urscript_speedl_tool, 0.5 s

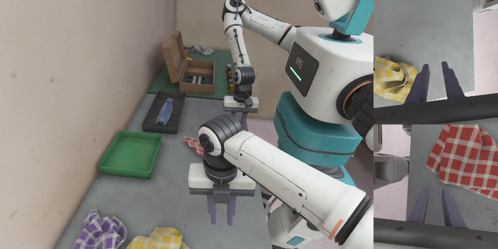R 236 551 716, 5 100 -1, -99 5 11, 28. L 105 481 283, 14 99 -1, 98 -14 -11, 28. Base. Camera 624, 2 58 81, 100 -4 0

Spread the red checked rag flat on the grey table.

speedl(in_tool([-0.003, 0.039, 0.003, 0.00, 0.00, 0.03]), a=5) # right
rq_move(200) # right
speedl(in_tool([0.041, 0.003, 0.009, 0.01, 0.00, -0.12]), a=5) # left
rq_move(199) # left
set_base([0.000, 0.000, 0.000])
